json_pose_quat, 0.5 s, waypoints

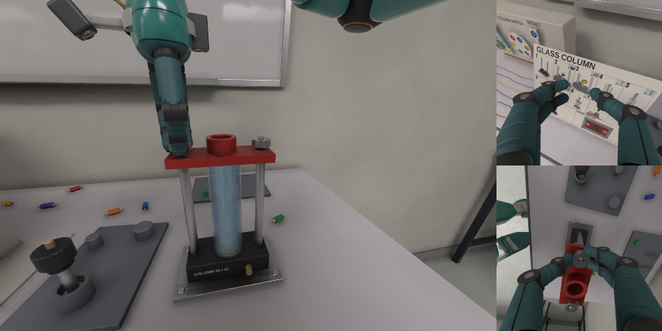R 395 -138 1008, 1 0 -100, 95 -31 1, 15, tips 0 -16 144, 12 14 146, -12 17 146. L 588 285 1102, 83 -15 -53, -18 -98 0, 31, tips 0 25 145, 12 -24 147, -12 -23 146. Base. Head -42 21. Camera 177 -62 1058, 70 -62 -36, -67 -75 0
{"right": {"position": [0.395, -0.138, 1.008], "rotation": [0.003, 0.810, 0.586, 0.003], "gripper": 0.015, "thumb": [0.000, -0.016, 0.144], "index": [0.012, 0.014, 0.146], "middle": [-0.012, 0.017, 0.146]}, "left": {"position": [0.588, 0.285, 1.102], "rotation": [0.042, 0.872, -0.079, 0.481], "gripper": 0.031, "thumb": [0.000, 0.025, 0.145], "index": [0.012, -0.024, 0.147], "middle": [-0.012, -0.023, 0.146]}, "base": [0.000, 0.000, 0.000], "head": [-0.728, 0.366]}

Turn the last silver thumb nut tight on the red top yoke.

{"right": {"position": [0.395, -0.139, 1.008], "rotation": [0.002, 0.832, 0.555, 0.003], "gripper": 0.000, "thumb": [0.000, 0.008, 0.132], "index": [0.012, -0.004, 0.138], "middle": [-0.012, -0.003, 0.138]}, "left": {"middle": [-0.012, -0.024, 0.146]}, "head": [-0.726, 0.366]}
